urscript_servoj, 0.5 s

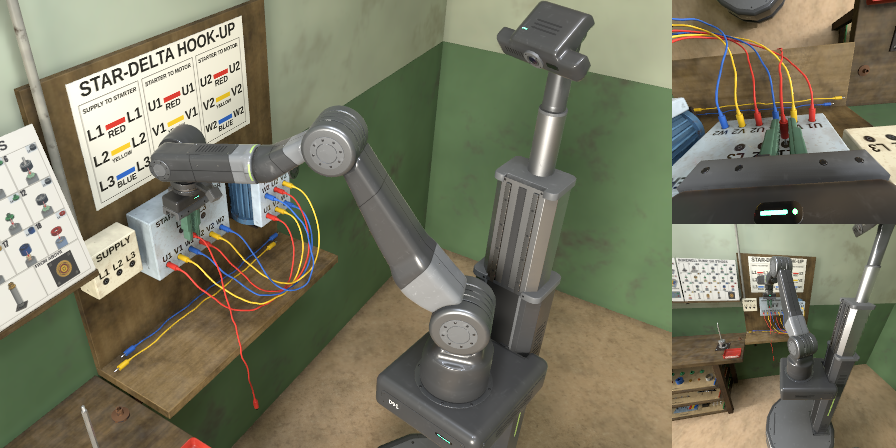R joints 65 44 54 -1 78 17, 268 -598 1036, 1 -6 -100, 99 16 0, 11. Torso joints 437. Base. Camera 939 465 1903, -60 -56 -57, -68 73 0
servoj([1.1258, 0.7721, 0.9423, -0.0194, 1.3664, 0.2884])
rq_move(228)
set_torso([0.437])
set_base([0.000, 0.000, 0.0000])

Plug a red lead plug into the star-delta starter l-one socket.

servoj([1.1361, 0.8247, 0.8529, -0.0183, 1.4031, 0.2768])
rq_move(255)
set_base([0.000, 0.000, 0.0002])
